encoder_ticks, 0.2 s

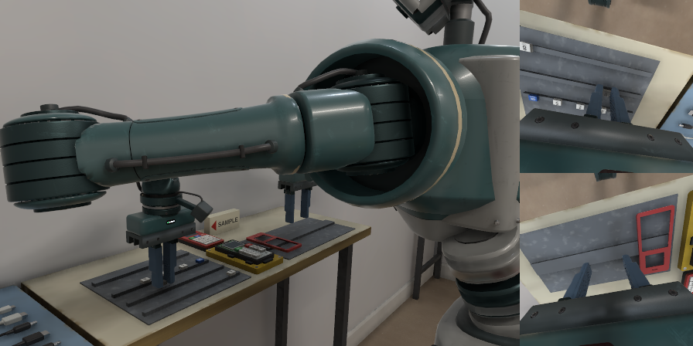R joints 83 49 -91 111 -97 86 -118, 424 -195 59, 0 0 -100, 0 100 0, 55. L joints 79 55 -92 113 80 -83 58, 412 228 33, 0 -1 -100, 0 100 -1, 14. Torso joints 343. Base. Camera -149 642 341, 63 -76 -17, -76 -65 2
2989,2607,1018,3309,948,3025,703,55,2950,2676,1007,3334,2964,1107,2712,14,343,0,0,2048

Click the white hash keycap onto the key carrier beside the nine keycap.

2988,2607,1017,3308,948,3024,702,55,2979,2633,1006,3350,2984,1085,2768,10,344,0,0,2048
